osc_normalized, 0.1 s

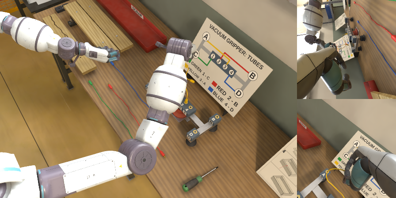R 963 -16 249, 3 5 -100, 95 32 4, 0, tips 25 48 134, 29 65 136, 9 56 78. L 754 295 194, 88 24 -41, -31 95 -10, 9, tips 24 -37 133, 26 -79 136, 8 -54 92. Camera 321 -635 1229, 32 46 -83, 82 -57 0

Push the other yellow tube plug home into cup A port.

[-0.007, -0.006, 0.030, -0.003, 0.002, -0.011, 1.00, 0.000, 0.000, 0.000, 0.000, 0.000, 0.000, 0.000, 0.000, 0.000, 0.000, 0.000, 0.000, 0.000, 0.000, 0.000, 0.84, 0.000, 0.000, 0.000, 0.000, 0.000, 0.000, 0.000, 0.000, 0.000]
